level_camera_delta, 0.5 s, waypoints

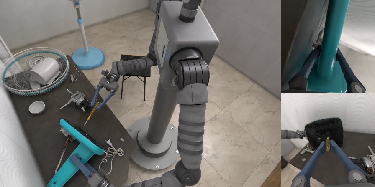R -179 779 510, -42 29 -86, -90 -2 43, 13. L -239 859 269, -76 -8 64, -13 -95 -27, 48. Camera 1675, 5 79 61, 100 -7 0

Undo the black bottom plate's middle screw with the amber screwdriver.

R500504490500499499487 L500500501500500500486
